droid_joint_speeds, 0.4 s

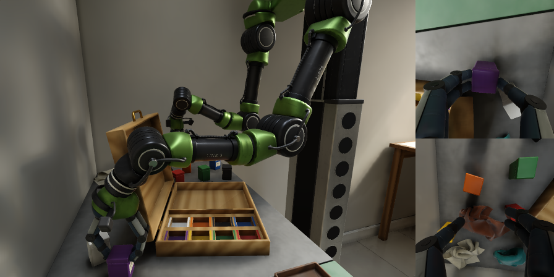R joints -10 1 115 -41 -105 -113, 468 -221 138, 0 0 -100, -31 95 0, 70, tips 0 -44 145, 12 43 146, -12 42 146. L joints 12 21 76 17 -60 154, 657 315 61, 1 0 -100, 98 -19 1, 39, tips 0 28 145, 12 -28 146, -12 -28 146. Torso joints 676. Base. Camera 579 753 399, -25 -94 -22, -97 26 0

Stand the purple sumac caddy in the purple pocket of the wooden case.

[0.00, 0.00, 0.00, 0.00, 0.00, 0.00, 0.44, 0.000, 0.000, 0.000, 0.000, 0.000, 0.000, 0.000, 0.000, 0.000, 0.05, -0.02, 0.39, -0.01, -0.37, 0.06, 0.80, 0.000, 0.000, 0.000, 0.000, 0.000, 0.000, 0.000, 0.000, 0.000, 0.000, 0.000, 0.000, 0.000]
